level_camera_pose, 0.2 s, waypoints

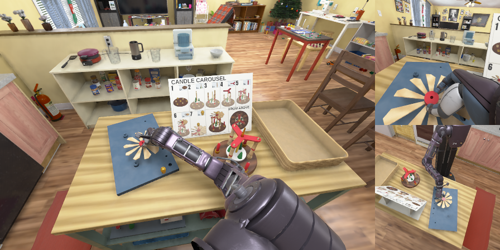R -200 548 452, -57 82 -2, -3 0 100, 16, tips 13 17 104, 13 56 106, 6 37 55, -8 34 50, -18 34 45. Base. Head -43 44. Camera 640, 0 70 72, 100 0 0
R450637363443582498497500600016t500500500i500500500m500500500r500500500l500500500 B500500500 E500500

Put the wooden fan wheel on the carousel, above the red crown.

R460631359442582497496501600001t501509499i501492498r500501499
